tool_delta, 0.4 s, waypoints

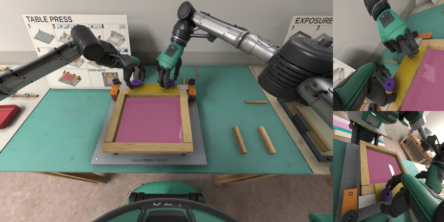R 16 341 388, 0 100 0, -64 0 -77, 46, tips 15 16 124, 24 77 125, 6 77 125, -10 40 66, -21 39 60. L -125 342 386, -1 100 1, -51 0 -86, 46, tips 16 -17 124, 24 -77 125, 6 -78 125, -10 -40 66, -21 -39 60. Base. Head 0 46. Camera 442, 0 82 57, 100 0 0

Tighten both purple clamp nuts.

R500501499500500500495t500505500i500496500m500496500r500500500l500500500 L499501500500500500496t499496500i500504500m500504500r500500500l500500500 B500500500
